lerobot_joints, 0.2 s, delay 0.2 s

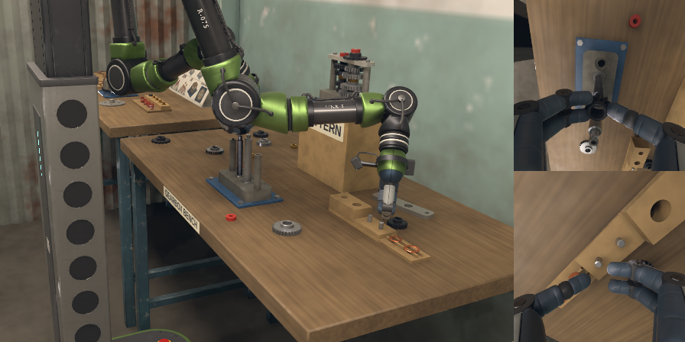R joints 26 14 81 -40 -103 -83, 460 -486 46, 0 0 -100, 64 77 0, 19, tips 0 -18 130, 12 17 130, -12 17 130. L joints -66 -2 118 -36 -96 -125, 294 -100 150, 0 1 -100, 100 0 0, 16, tips 0 17 129, 12 -16 131, -12 -16 131. Torso joints 739. Base. Camera -309 -1370 529, 43 84 -32, 89 -45 3
{"right_j1.pos": 26.3, "right_j2.pos": 14.1, "right_j3.pos": 81.2, "right_j4.pos": -39.8, "right_j5.pos": -102.6, "right_j6.pos": -83.2, "right_grip.pos": 15, "right_thumb_x.pos": 0.0, "right_thumb_y.pos": -18.5, "right_thumb_z.pos": 129.6, "right_index_x.pos": 11.5, "right_index_y.pos": 17.5, "right_index_z.pos": 130.4, "right_middle_x.pos": -11.5, "right_middle_y.pos": 16.9, "right_middle_z.pos": 130.4, "left_j1.pos": -66.2, "left_j2.pos": -1.6, "left_j3.pos": 117.9, "left_j4.pos": -36.4, "left_j5.pos": -96.4, "left_j6.pos": -124.5, "left_grip.pos": 12, "left_thumb_x.pos": 0.0, "left_thumb_y.pos": 16.6, "left_thumb_z.pos": 129.0, "left_index_x.pos": 11.5, "left_index_y.pos": -15.9, "left_index_z.pos": 130.7, "left_middle_x.pos": -11.5, "left_middle_y.pos": -16.5, "left_middle_z.pos": 130.7, "t1.pos": 739.3, "forward.pos": 0.0, "left.pos": 0.0, "turn_left.pos": 0.0}

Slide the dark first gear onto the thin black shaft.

{"right_j1.pos": 26.3, "right_j2.pos": 13.9, "right_j3.pos": 80.0, "right_j4.pos": -39.6, "right_j5.pos": -101.5, "right_j6.pos": -82.2, "right_grip.pos": 15, "right_thumb_x.pos": 0.0, "right_thumb_y.pos": -18.4, "right_thumb_z.pos": 129.7, "right_index_x.pos": 11.5, "right_index_y.pos": 17.3, "right_index_z.pos": 130.5, "right_middle_x.pos": -11.5, "right_middle_y.pos": 16.8, "right_middle_z.pos": 130.5, "left_j1.pos": -64.9, "left_j2.pos": -0.1, "left_j3.pos": 116.3, "left_j4.pos": -34.5, "left_j5.pos": -98.4, "left_j6.pos": -126.4, "left_grip.pos": 0, "left_thumb_x.pos": 0.0, "left_thumb_y.pos": 8.8, "left_thumb_z.pos": 125.8, "left_index_x.pos": 11.5, "left_index_y.pos": -8.2, "left_index_z.pos": 126.4, "left_middle_x.pos": -11.5, "left_middle_y.pos": -7.8, "left_middle_z.pos": 126.5, "t1.pos": 739.3, "forward.pos": -0.2, "left.pos": 0.0, "turn_left.pos": 0.0}
